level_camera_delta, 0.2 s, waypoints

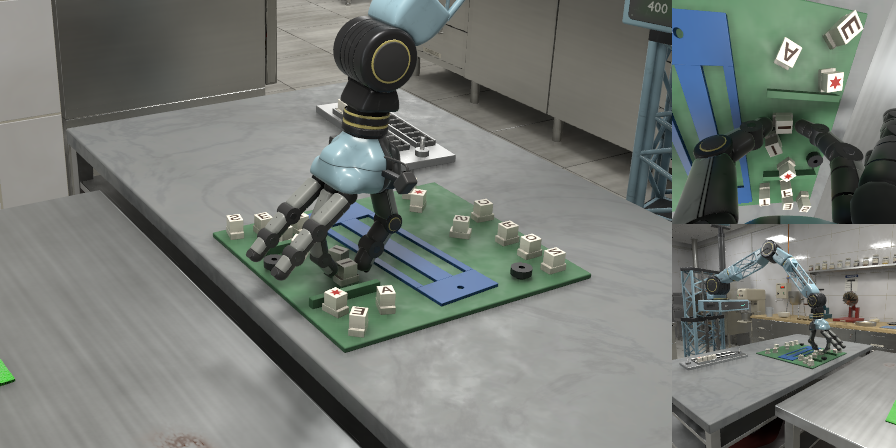R 28 660 1306, -10 99 -8, -82 -13 -56, 30, tips 0 -28 176, 30 124 157, 0 25 178, -30 125 157. Camera 702, 1 42 91, 100 -2 0

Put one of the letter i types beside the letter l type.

R500500500500500500496t500503500i500500501m500496500r500500500
